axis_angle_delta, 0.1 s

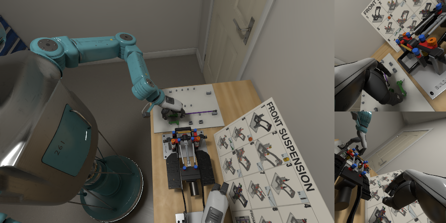R 631 -145 145, 35 45 -82, 29 79 55, 12, tips 15 33 124, 21 60 125, 4 60 125. L 485 181 69, 0 1 -100, -99 -12 0, 38, tips 15 -10 125, 15 -84 125, 7 -43 74. Base. Camera 507 -228 732, -7 55 -83, 100 4 -6

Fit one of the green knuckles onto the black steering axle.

right gripper: 1.2; thumb: 0.0 0.0 -0.1; index: 0.0 0.0 0.0; middle: 0.0 0.0 0.0
left position: 0.0 0.0 -1.6; rotation: -0.64 0.31 0.71 0.7; gripper: 3.8; thumb: 0.0 -0.1 0.0; index: 0.0 0.0 0.0; middle: 0.0 0.0 0.0
